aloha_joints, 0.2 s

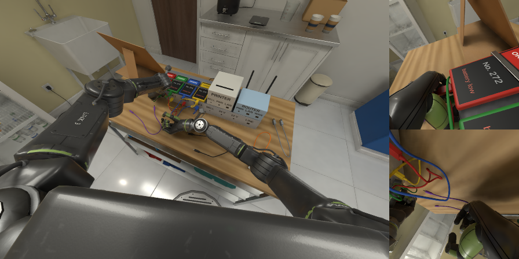R joints 40 4 -66 69 97 -26 120, 479 227 91, 21 92 34, 0 35 -94, 10, tips 18 30 107, 18 64 108, 7 44 74, -10 40 66, -22 39 59. L joints 78 18 -112 41 59 -63 129, 687 302 25, 30 -9 -95, -17 -98 4, 16, tips 18 -25 106, 17 -68 108, 7 -43 75, -10 -41 65, -21 -39 60. Torso joints 467. Base. Head 7 57. Camera 94 10 602, 54 7 -84, 12 -99 0
[1.363, 0.319, -1.960, 0.720, 1.030, -1.107, 2.247, 0.16, 0.018, -0.025, 0.106, 0.017, -0.068, 0.108, 0.007, -0.043, 0.075, -0.010, -0.041, 0.065, -0.021, -0.039, 0.060, 0.692, 0.062, -1.159, 1.199, 1.699, -0.452, 2.092, 0.10, 0.018, 0.030, 0.107, 0.018, 0.064, 0.108, 0.007, 0.044, 0.074, -0.010, 0.040, 0.066, -0.022, 0.039, 0.059, 0.467, 0.000, 0.000, 0.000, 0.122, 0.991]

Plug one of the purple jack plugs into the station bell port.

[1.379, 0.359, -1.967, 0.800, 1.013, -1.125, 2.284, 0.16, 0.018, -0.025, 0.106, 0.017, -0.068, 0.108, 0.007, -0.043, 0.075, -0.010, -0.041, 0.066, -0.021, -0.039, 0.060, 0.692, 0.062, -1.159, 1.199, 1.699, -0.452, 2.092, 0.10, 0.017, 0.030, 0.107, 0.017, 0.065, 0.108, 0.007, 0.044, 0.074, -0.010, 0.040, 0.066, -0.022, 0.039, 0.059, 0.467, 0.000, 0.000, 0.000, 0.122, 0.991]
